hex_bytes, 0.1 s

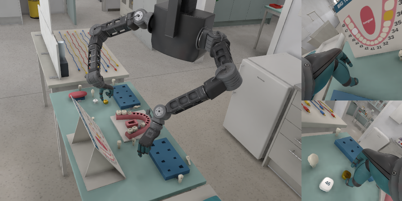R -202 1038 1560, 0 100 0, 72 0 69, 27, tips 15 18 124, 15 76 125, 6 44 74, -10 40 66. L 59 987 1021, 0 100 0, 57 0 82, 27, tips 15 -18 124, 15 -76 125, 6 -43 74, -10 -40 66. Base. Camera 1082, 5 55 83, 100 -9 0

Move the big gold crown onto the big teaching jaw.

7FB7FC86E800800800BA68007D18007F381D800803800816800800800800800800800800800B7C800800800800800800800800800800800800800800800
